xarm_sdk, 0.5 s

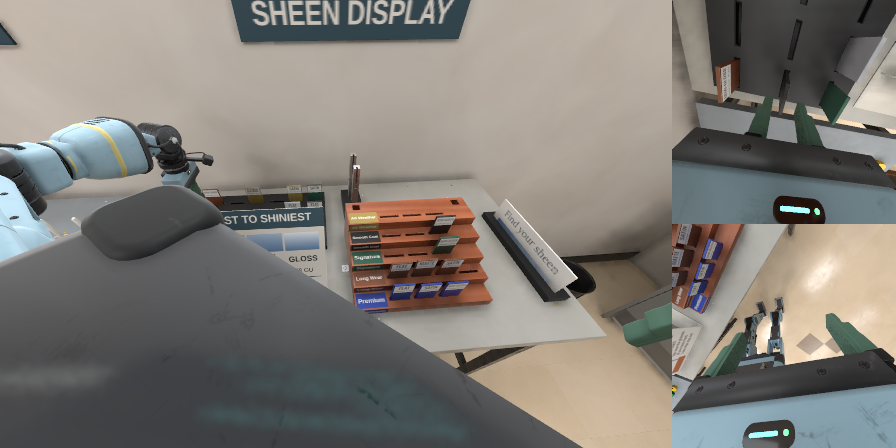R 317 -235 344, 0 0 -100, 1 -100 0, 110. L 288 710 115, 0 0 -100, -79 -61 0, 31. Base. Head 33 47. Camera 83 44 588, 57 38 -73, 55 -83 0
right.set_servo_cartesian([317.2, -235.0, 344.4, -179.8, 0.0, 0.5])
right.set_gripper_position(850)
left.set_servo_cartesian([288.1, 710.1, 114.7, 179.9, 0.1, -52.2])
left.set_gripper_position(241)
base.move(0.0, 0.0, 0.0)
head.move(33.5, 47.2)

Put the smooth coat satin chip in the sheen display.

right.set_servo_cartesian([317.3, -235.3, 344.3, -179.8, 0.0, 0.5])
left.set_servo_cartesian([288.5, 709.6, 112.7, 180.1, 0.2, -52.7])
